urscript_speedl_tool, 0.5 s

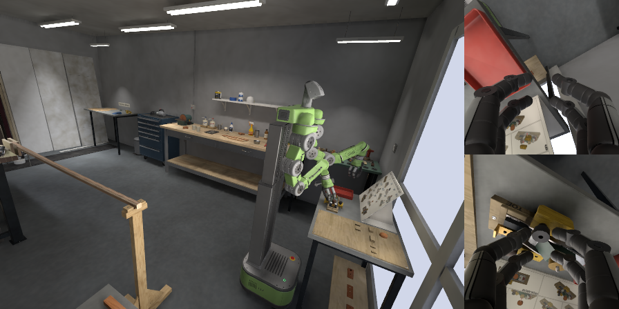R 776 711 1321, 37 92 -13, 4 13 99, 27, tips 19 -21 147, 18 22 146, -18 20 146, -18 -20 146. L 1081 631 1581, 0 100 0, 89 1 46, 26, tips 18 21 146, 18 -21 147, -18 -21 147, -18 21 147. Base. Camera 766, 3 32 95, 100 -8 0

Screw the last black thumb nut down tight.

speedl(in_tool([0.014, 0.027, -0.005, -0.27, 0.00, -1.89]), a=5) # right
rq_move(199) # right
set_thumb([0.000, 0.000, 0.000]) # right
set_index([0.000, 0.000, 0.000]) # right
set_middle([0.000, 0.000, 0.000]) # right
set_ring([0.000, 0.000, 0.000]) # right
speedl(in_tool([0.000, 0.000, 0.000, 0.00, 0.00, 0.00]), a=5) # left
rq_move(203) # left
set_thumb([0.000, 0.000, 0.000]) # left
set_index([0.000, 0.000, 0.000]) # left
set_middle([0.000, 0.000, 0.000]) # left
set_ring([0.000, 0.000, 0.000]) # left
set_base([0.000, 0.000, 0.000])
